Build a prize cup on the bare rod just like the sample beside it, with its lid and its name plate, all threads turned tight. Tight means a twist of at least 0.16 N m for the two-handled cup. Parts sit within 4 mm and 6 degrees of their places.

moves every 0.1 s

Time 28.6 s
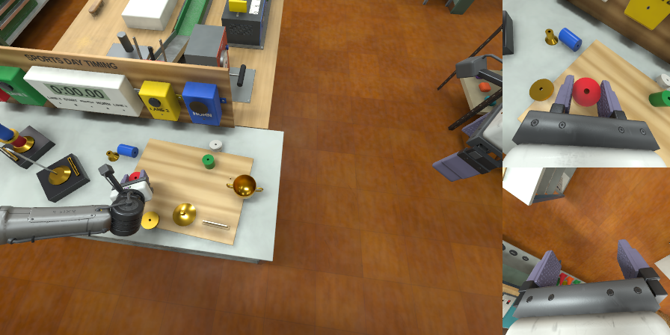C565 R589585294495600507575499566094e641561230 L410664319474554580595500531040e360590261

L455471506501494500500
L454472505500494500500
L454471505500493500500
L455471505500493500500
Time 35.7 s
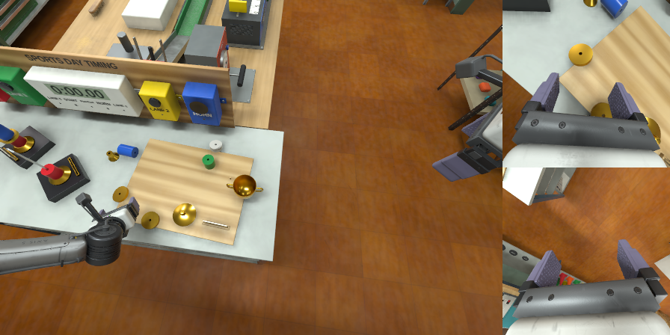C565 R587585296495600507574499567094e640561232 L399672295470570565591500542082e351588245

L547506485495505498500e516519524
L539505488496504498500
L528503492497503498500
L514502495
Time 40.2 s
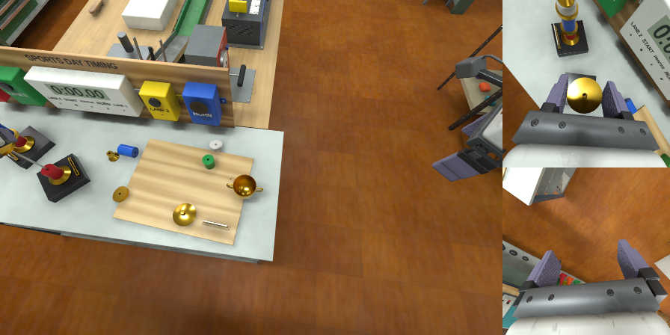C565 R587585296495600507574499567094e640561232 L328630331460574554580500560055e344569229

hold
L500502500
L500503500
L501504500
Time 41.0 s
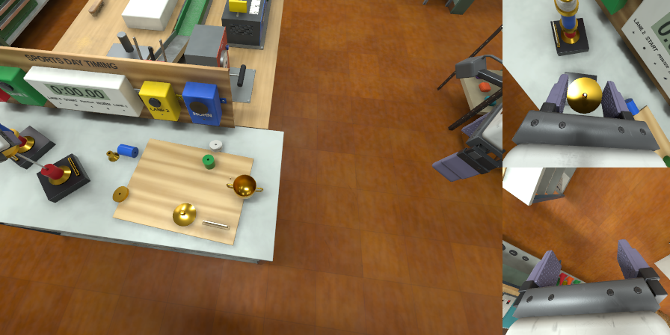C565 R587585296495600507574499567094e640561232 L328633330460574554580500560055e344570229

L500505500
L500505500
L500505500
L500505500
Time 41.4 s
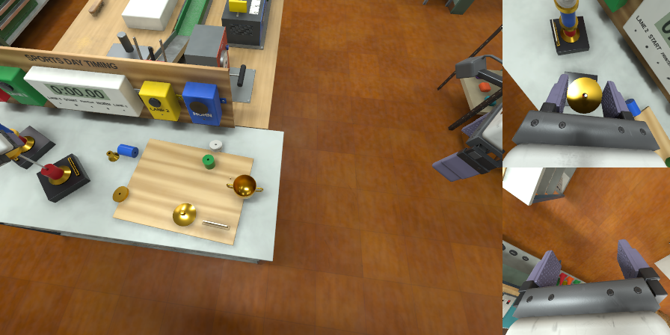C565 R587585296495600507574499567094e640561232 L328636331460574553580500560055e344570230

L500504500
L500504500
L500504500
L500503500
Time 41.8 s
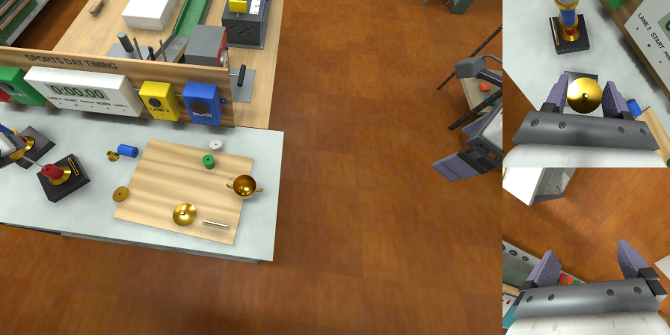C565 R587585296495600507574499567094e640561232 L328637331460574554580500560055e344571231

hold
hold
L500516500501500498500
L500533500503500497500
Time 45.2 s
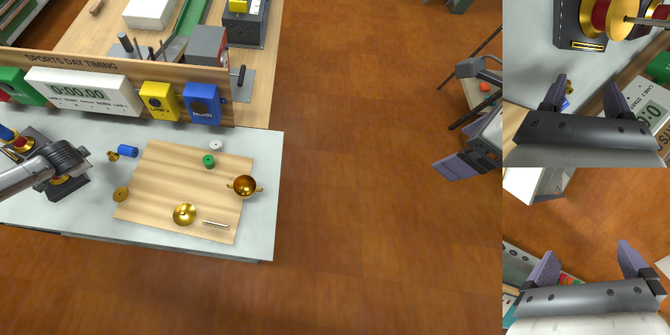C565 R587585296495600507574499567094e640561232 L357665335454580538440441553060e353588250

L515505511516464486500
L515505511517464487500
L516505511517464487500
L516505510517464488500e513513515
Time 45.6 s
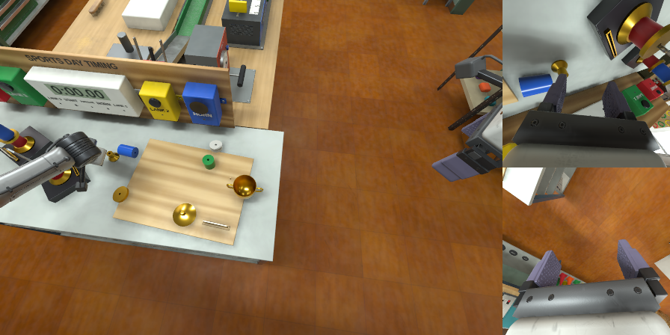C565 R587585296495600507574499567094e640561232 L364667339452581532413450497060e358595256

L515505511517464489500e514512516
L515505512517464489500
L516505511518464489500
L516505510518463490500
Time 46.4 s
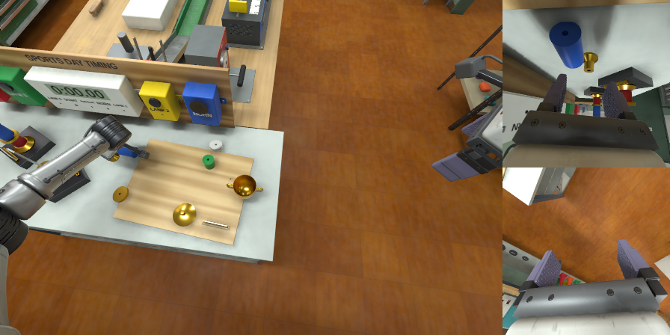C565 R587585296495600507574499567094e640561232 L378672349448583519461497408060e373608267

L516504511505485499500
L515504511501491500500
L514504510499496500500
L508503505
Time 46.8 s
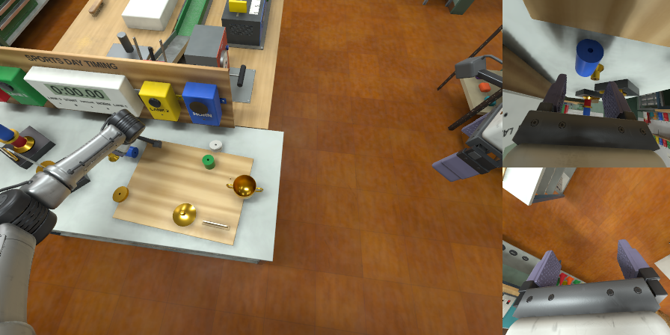C565 R587585296495600507574499567094e640561232 L384674353446583514476501403060e382612273

hold
L499499500
hold
hold
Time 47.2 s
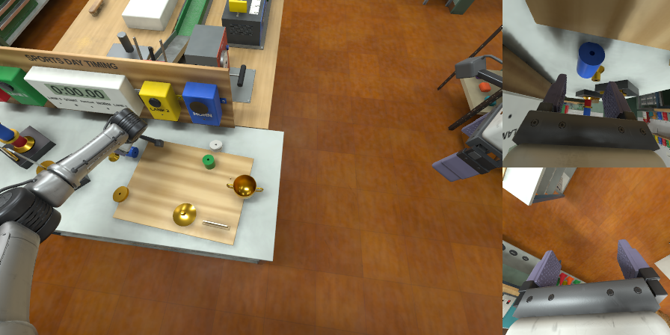C565 R587585296495600507574499567094e640561232 L385674354446583514476500403060e382612274

hold
L499512500499500500494e504501503
L499523500
L500524499
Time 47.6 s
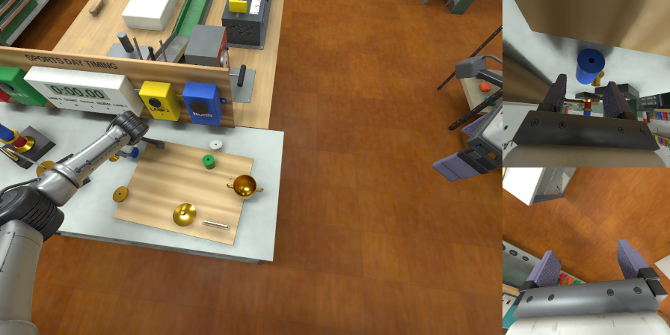C565 R587585296495600507574499567094e640561232 L385677354446583513476500403060e384613275

L500521499
L499519500
L500517500
L501511500
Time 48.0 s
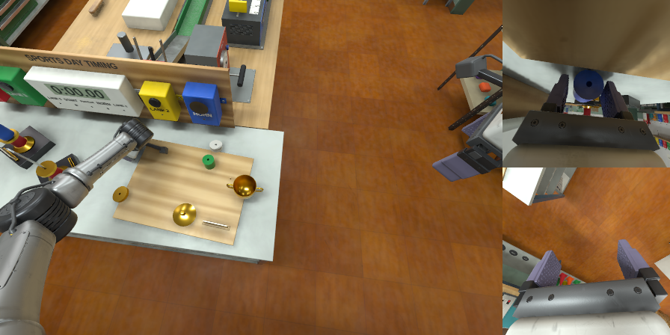C565 R587585296495600507574499567094e640561232 L385687354446583513476499403054e388617275

hold
hold
L499499500501500500460
L500500499500500500460
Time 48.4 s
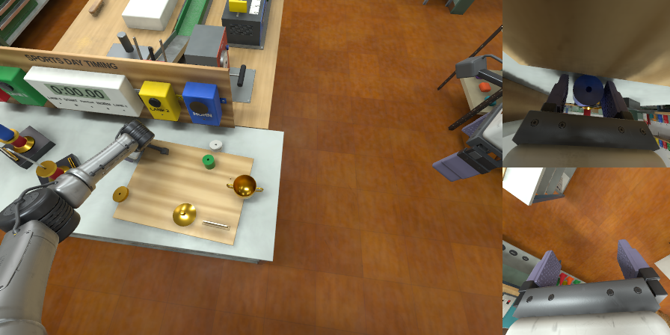C565 R587585296495600507574499567094e640561232 L385688354446583514476500403054e389617275

L500500499500500500460
hold
L500500500500500500460
L500500500500500500460
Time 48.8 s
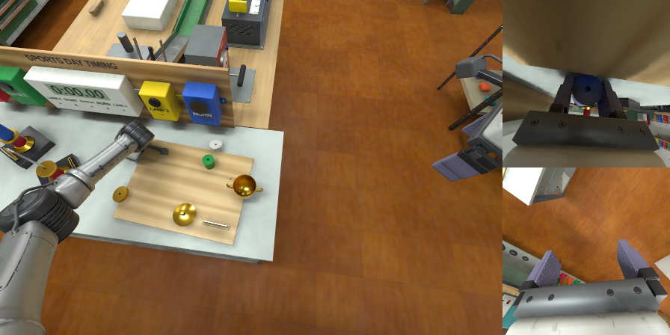C565 R587585296495600507574499567094e640561232 L385688354446583513476500403041e389617275

L500500500500500500490
L500500500500500500490
L500500500500500500490
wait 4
L500485500
L498471500
L493466499501501501500
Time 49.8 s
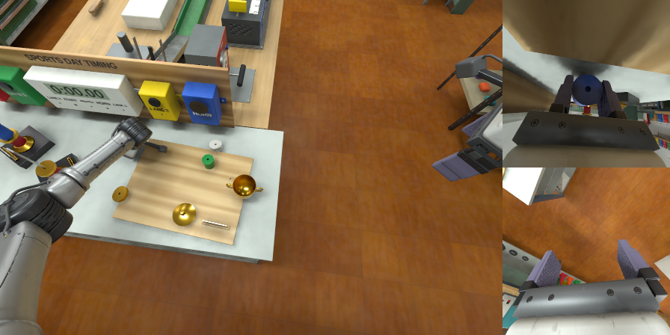C565 R587585296495600507574499567094e640561232 L384681354446583514476500403041e385615274

L489468496502503502500e476483491
L485471493498510504500
L482473492493519507500
L480474492486530510500
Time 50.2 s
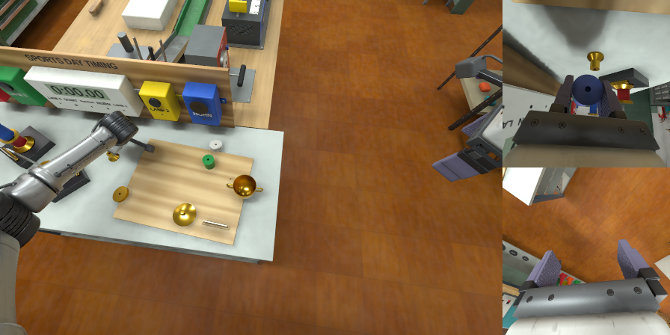C565 R587585296495600507574499567094e640561232 L378668351443580520461495408041e374607270

L480475491480537513500
L480475491478539514500
L480474492477539515500
L479474492476539517500e480473487
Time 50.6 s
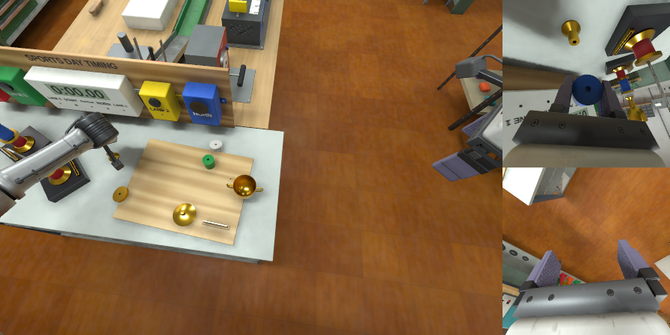C565 R587585296495600507574499567094e640561232 L370657347441576529423459451041e364597263

L480474491476539518500e481473486
L480475491476538519500
L480475491476537520500
L480474492476536521500
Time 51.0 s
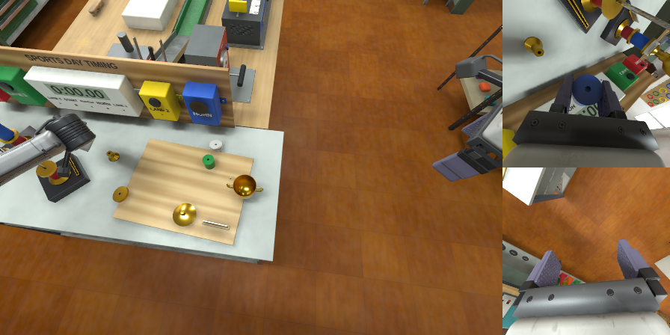C565 R587585296495600507574499567094e640561232 L362647344440571537427433509041e356586256

L480474492476536522500
L480474491475536523500
L480474491475534524500
L480474492476533525500
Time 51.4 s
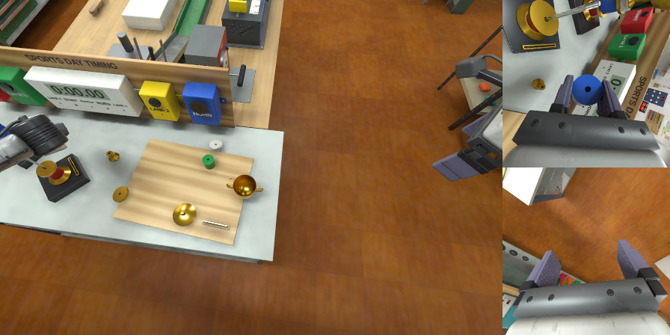C565 R587585296495600507574499567094e640561232 L352634340438564546480431570041e350578247

L480475492475533526500
L479479490474532527500
L477482489475530527500
L477488490478526523500
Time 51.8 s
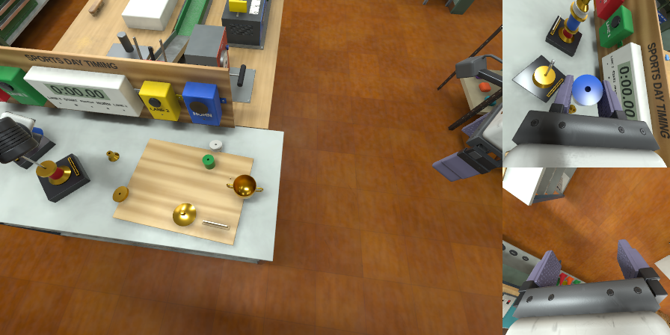C565 R587585296495600507574499567094e640561232 L343625335438558553541466585041e346573237

L478494491481520519500
L479498491485515515500
L479501491489511510500
L480503491494505505500
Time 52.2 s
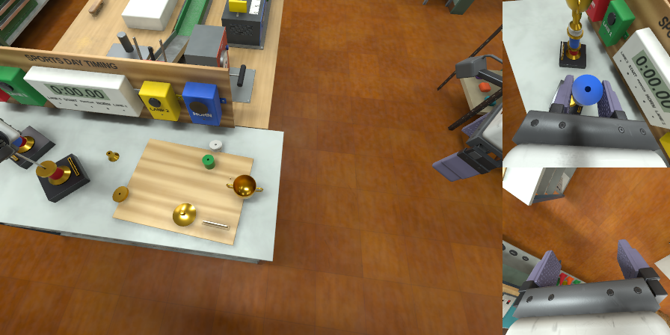C565 R587585296495600507574499567094e640561232 L333623331438556555565498576041e344570231

L483503492
L490502496
L497501499500500500500
L500500500
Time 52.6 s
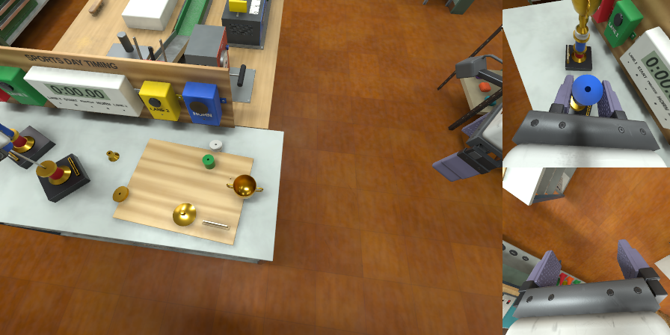C565 R587585296495600507574499567094e640561232 L328624329438556555566500575041e344569229

hold
hold
L500501500
L501502500
L501504500
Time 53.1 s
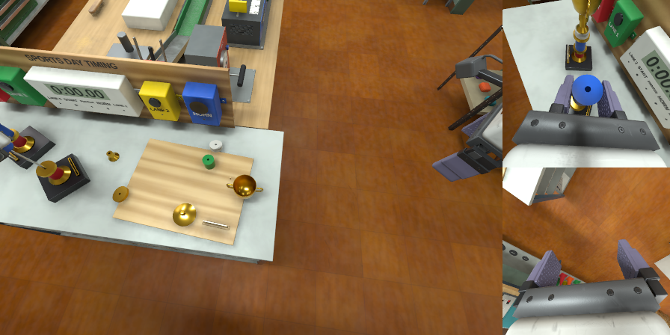C565 R587585296495600507574499567094e640561232 L328625329438556555566500575041e344569229

L500505500
L500505500
L500505500
L500505500
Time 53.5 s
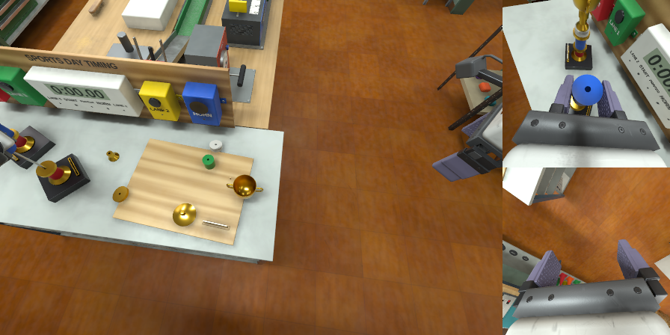C565 R587585296495600507574499567094e640561232 L328627329438556555566500575041e344570229

L500505500
L500505500
L500504500
L500504500
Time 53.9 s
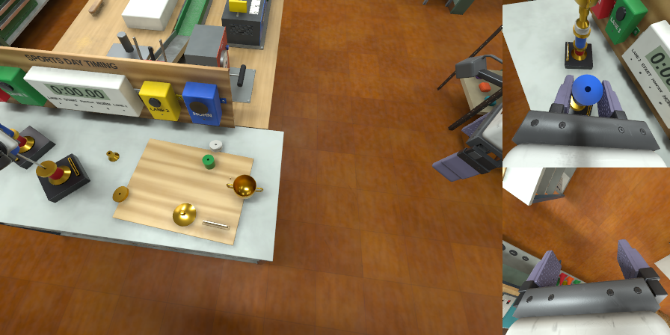C565 R587585296495600507574499567094e640561232 L328629329438556555566500575041e344570230

L500505500
L500505500
L500505500
hold
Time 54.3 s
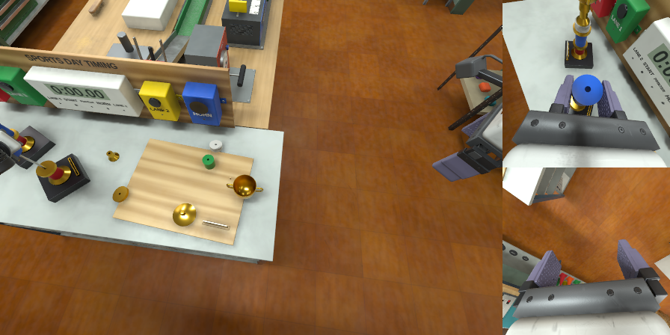C565 R587585296495600507574499567094e640561232 L328631329438556555566500575041e344571231

hold
hold
L500515500
L500531500
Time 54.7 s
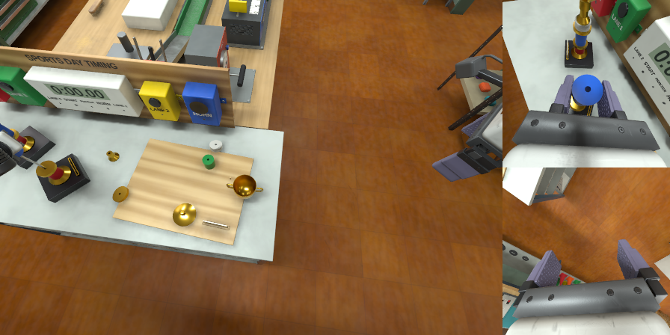C565 R587585296495600507574499567094e640561232 L328632329438556555566500575041e345572232

L500540500
L500540500
L500535500
L501528500e505509514
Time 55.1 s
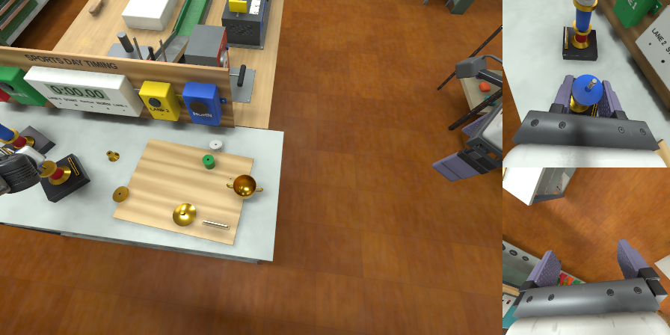C565 R587585296495600507574499567094e640561232 L328649329438556555566500575041e347578238

L500521499
L500513500500500500517
L500508499
L500503500
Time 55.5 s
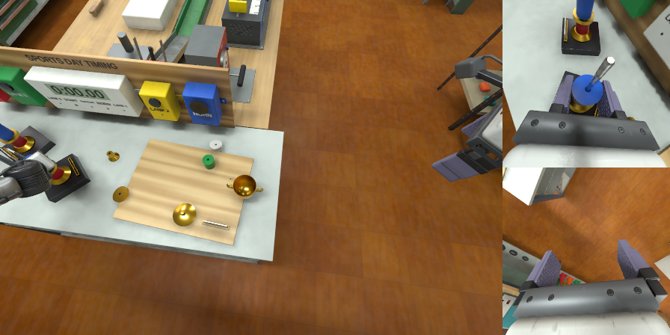C565 R587586296495600507574499567094e640561232 L328658329438556555566500575041e348580241

hold
hold
L500500500
hold
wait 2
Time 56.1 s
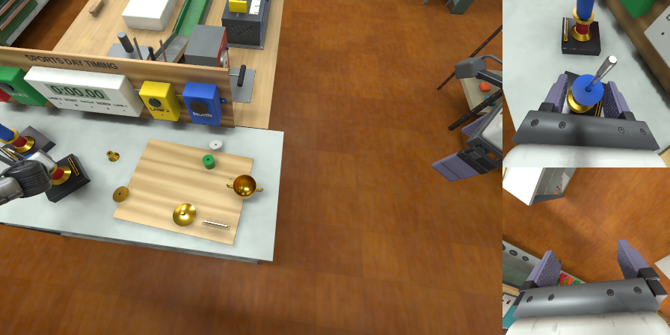C565 R587586296495600507574499567094e640561232 L328658329438556555566500575058e348580241

L512490490
L525483480500501499524
L536488477498502496500
L544499479496503492500
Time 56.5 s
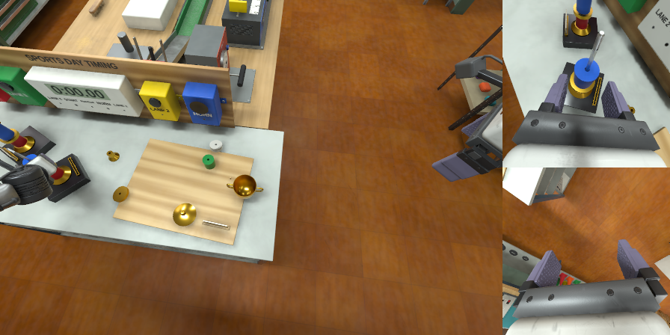C565 R587586296495600507574499567094e640561232 L335654324439557555567499574058e346576236

L548513485494504488500
L548525490492505485500
L547529493492506484500
L547529493492506485500
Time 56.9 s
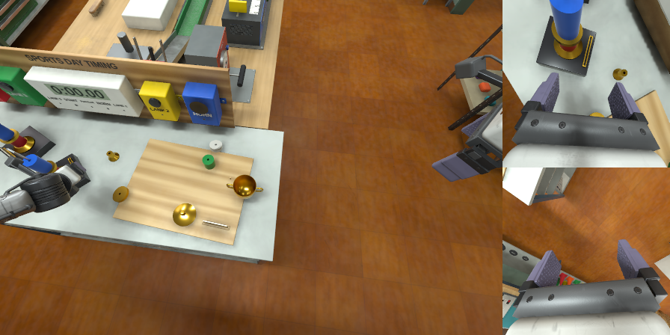C565 R587585296495600507574499567094e640561232 L356660317455572552571494570082e346578237

L546529492492506485500
L544527493492506485500
L536521495494505488500
L525515496496503491500e504504510
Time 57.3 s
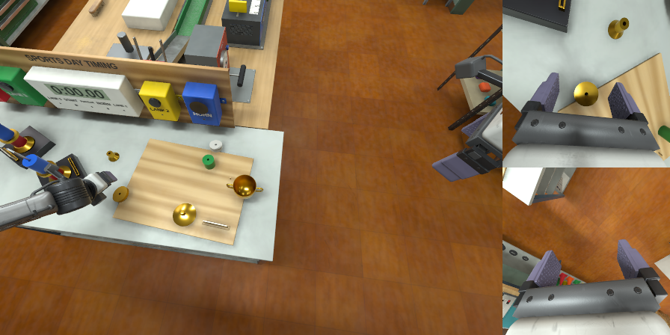C565 R587585296495600507574499567094e640561232 L377673314478586546575485564082e349582242

L513508497497502495500
hold
L500500500
hold
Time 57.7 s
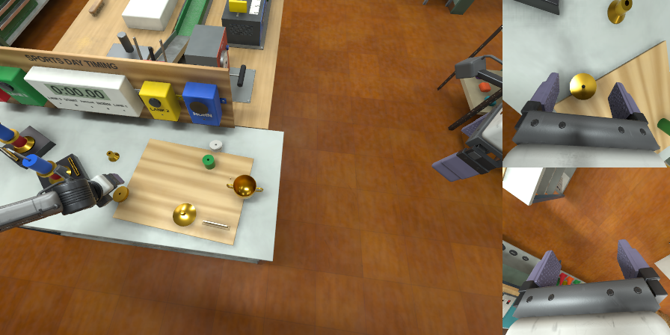C565 R587586296495600507574499567094e640561232 L380675313483588544575483564082e349583243

L500502501500500500490
L500514503
L500525505
L503526504
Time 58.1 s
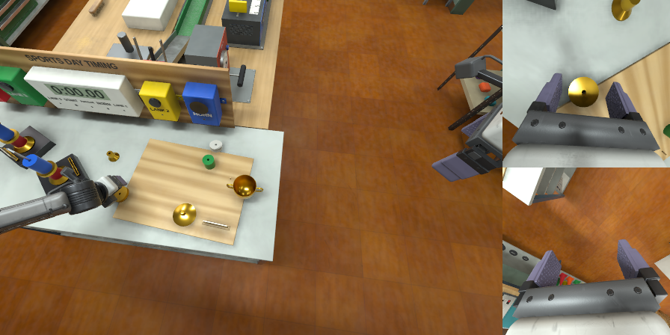C565 R587586296495600507574499567094e640561232 L381683315483588544575483563072e351586246

L504521501
L502512499
hold
L500500500
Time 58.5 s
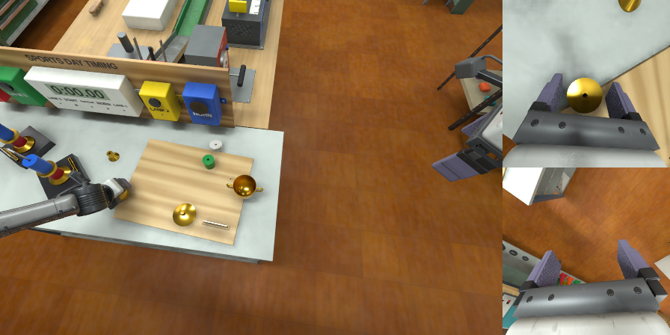C565 R587586296495600507574499567094e640561232 L381687315483588544575483564072e353589249

L500500500500500500460
L500500500500500500460
L500500500500500500460
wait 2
L500500500500500500460
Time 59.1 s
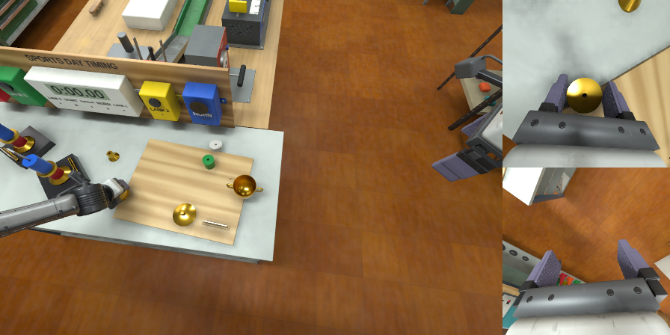C565 R587586296495600507574499567094e640561232 L381687315483588544575483564058e353589249

L500500500500500500490
L500500500500500500490
L500497500500500500490
L500485500
L498472501
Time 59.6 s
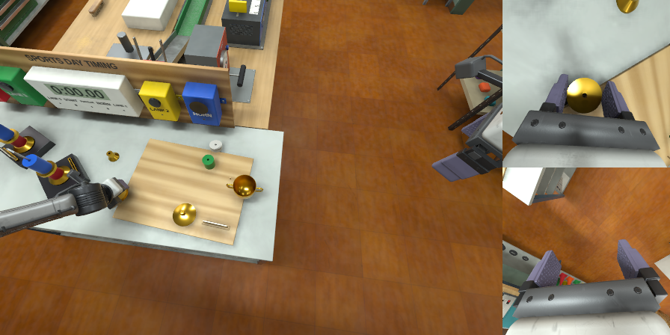C565 R587585296495600507574499567094e640561232 L382684315483588544575483563056e352588248

L491464503500500502500
L484461505501500503500
L477459507501501505500
L470459508501501506500
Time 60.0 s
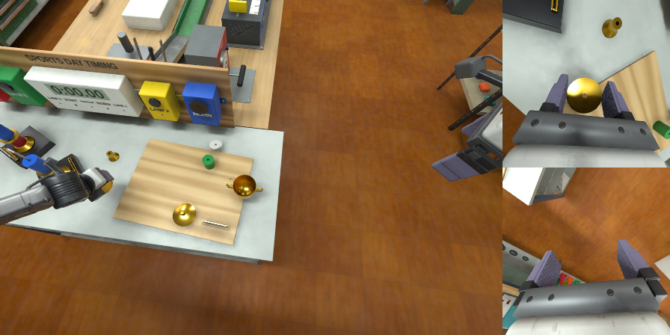C565 R587586296495600507574499567094e640562232 L375667317479587545577486563056e348579241

L467458510502501507500
L467459509502501507500
L468459509502501507500
L467458510502501507500
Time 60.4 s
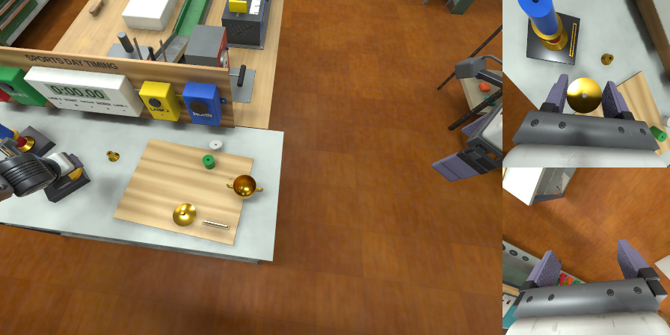C565 R587586296495600507574499567094e640562232 L361649321471583547579493561056e345572233

L467459510502501507500
L467461510501501506500
L465467510501501505500
L464477510501501504500
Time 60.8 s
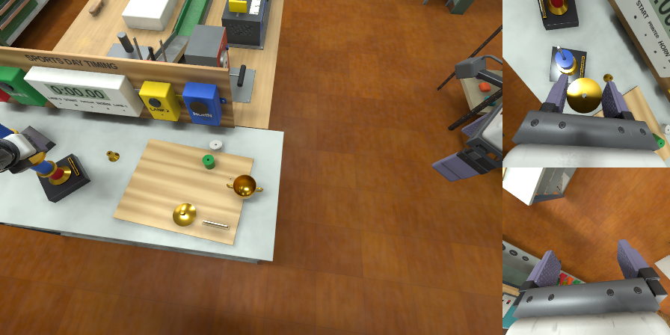C565 R587586296495600507574499567094e640562232 L346632325465579549580498560056e344569228

L464489510501500503500
L466498510501500502500
L471502509
L476503507
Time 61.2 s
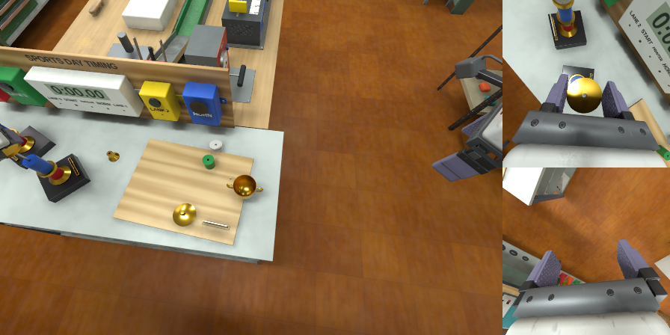C565 R587586296495600507574499567094e640562232 L331630330463578550580500559056e344569229

L486502504
hold
hold
hold
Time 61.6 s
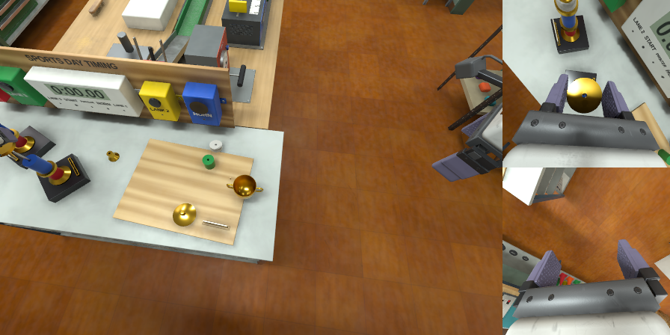C565 R587586296495600507574499567094e640561232 L328630331462578551580500559056e344569230

hold
L500502500
L500504500
L500505500
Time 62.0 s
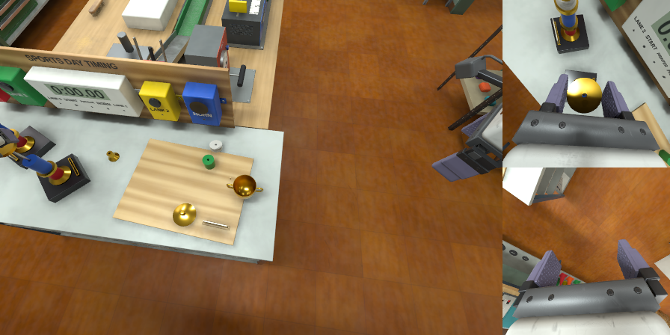C565 R587586296495600507574499567094e640561232 L328631331462578550580500559056e344569230

L500505500
L500505500
L500505500
L500505500
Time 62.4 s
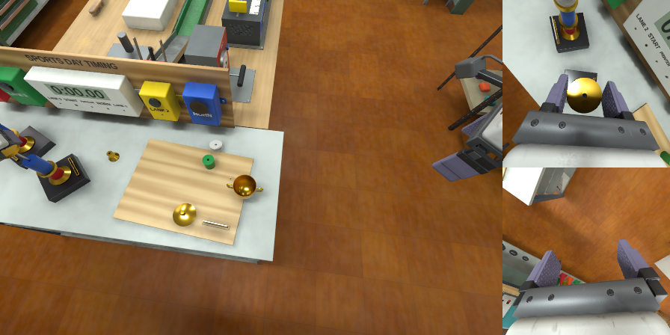C565 R587586296495600507574499567094e640561232 L328634331462578551580500560056e344570230

L500505500
L500505500
L500505500
L500504500
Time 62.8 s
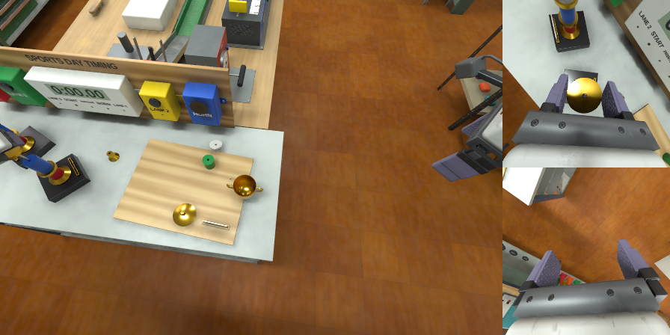C565 R587586296495600507574499567094e640561232 L327636331462578551580500560056e344570231

L500505500
L500505500
L500505500
hold
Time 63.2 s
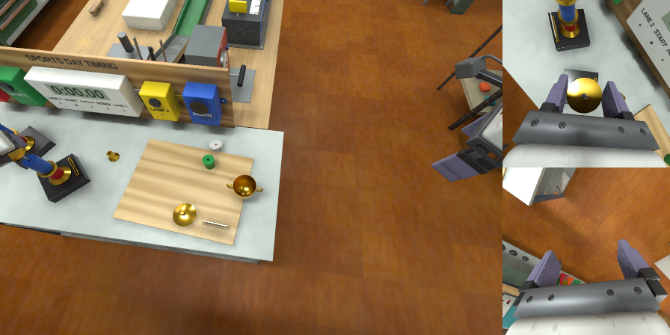C565 R587586296495600507574499567094e640561232 L327638331462578550580500560056e344571232

hold
hold
L500511500
L500521500
L501522500
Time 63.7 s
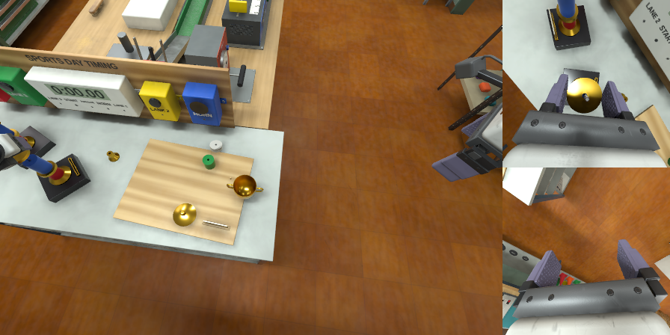C565 R587586296495600507574499567094e640562232 L327641331462578550580500559056e345572233

L500518500
L500514500
L500511500500500500518
L500506500
